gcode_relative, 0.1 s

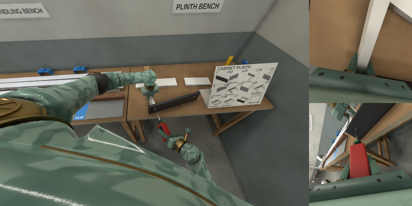R 312 74 54, 37 84 -40, 56 -55 -63, 42. L 510 262 44, -1 1 -100, 70 -71 -2, 18. Base. Head 25 55. Camera 96 31 667, 51 24 -82, 43 -90 0

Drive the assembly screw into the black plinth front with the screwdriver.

T1 G91 G1 X0.6 Y0.5 Z0.0 A0.0 B0.0 C0.0 S31.6
T2 G91 G1 X0.0 Y0.0 Z0.0 A0.0 B0.0 C0.0 S0.0
